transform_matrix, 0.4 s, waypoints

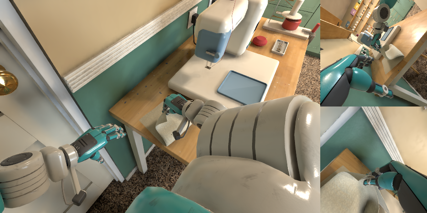R 233 -313 859, 40 -9 -91, 88 -22 41, 0, tips 10 22 84, 17 32 83, 1 32 84, -9 31 82, -18 30 72. L 261 -130 899, -4 -40 -91, 10 91 -41, 63, tips 10 8 81, 14 -69 82, 3 -69 83, -8 -70 80, -19 -69 68. Head -55 52. Camera 80 -64 1253, 35 -50 -79, -82 -57 0
right matrix: 0.241 0.882 0.404 0.233 0.970 -0.222 -0.095 -0.313 0.006 0.415 -0.910 0.859; gripper: 0.000; thumb: 0.010 0.022 0.084; index: 0.017 0.032 0.083; middle: 0.001 0.032 0.084; ring: -0.009 0.031 0.082; little: -0.018 0.030 0.072
left matrix: -0.994 0.097 -0.040 0.261 0.105 0.909 -0.403 -0.130 -0.002 -0.405 -0.914 0.899; gripper: 0.063; thumb: 0.010 0.008 0.081; index: 0.014 -0.069 0.082; middle: 0.003 -0.069 0.083; ring: -0.008 -0.070 0.080; little: -0.019 -0.069 0.068
head: -0.961 0.908

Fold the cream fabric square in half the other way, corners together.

right matrix: 0.244 0.885 0.396 0.233 0.970 -0.224 -0.096 -0.314 0.004 0.407 -0.913 0.858; thumb: 0.012 0.047 0.075; index: 0.012 0.022 0.078; middle: 0.004 0.024 0.080; ring: -0.009 0.029 0.081
left matrix: -0.994 0.103 -0.045 0.260 0.112 0.908 -0.405 -0.130 -0.001 -0.407 -0.913 0.900; gripper: 0.062
head: -0.962 0.905
